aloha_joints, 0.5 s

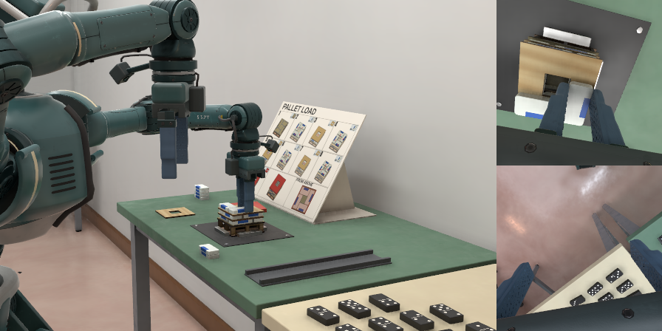R joints 146 50 -115 111 -51 98 -124, 353 -221 272, 0 0 -100, 0 100 0, 110. L joints 91 69 -87 107 -89 94 67, 429 346 70, 0 0 -100, 49 -87 0, 25. Torso joints 301. Base. Camera 508 -1239 456, -5 98 -18, 100 5 0
[1.583, 1.206, -1.517, 1.860, -1.552, 1.632, 1.164, 0.22, 2.556, 0.880, -2.004, 1.944, -0.892, 1.704, -2.169, 1.00, 0.301, 0.000, 0.000, 0.000]

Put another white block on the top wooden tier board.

[1.586, 1.206, -1.516, 1.860, -1.550, 1.636, 1.164, 0.36, 2.556, 0.880, -2.004, 1.943, -0.892, 1.704, -2.169, 1.00, 0.301, 0.000, 0.000, 0.000]
